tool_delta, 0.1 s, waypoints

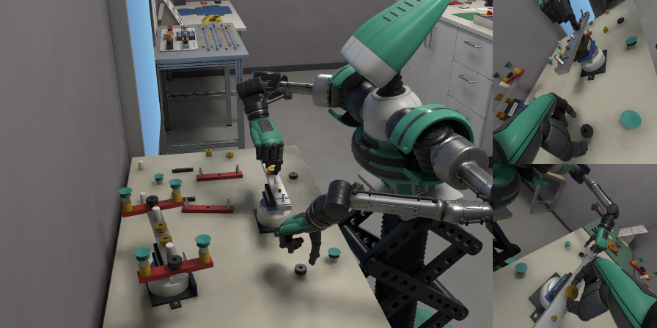R 55 631 1265, 1 100 0, 38 0 -93, 13, tips 11 27 124, 16 66 126, 7 45 63, -10 43 56, -22 42 51. L 110 727 1000, 0 100 0, 71 0 -70, 31, tips 15 -15 125, 15 -78 126, 6 -43 74, -10 -40 66, -21 -39 60. Base. Camera 786, -1 44 90, 100 3 0

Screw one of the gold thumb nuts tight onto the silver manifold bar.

R500500497500500500514t502489500i499512500m500499506r500499502l501498503 L500500500500500500499t500500500i500501500m500500500r500501499l500500501 B500500500
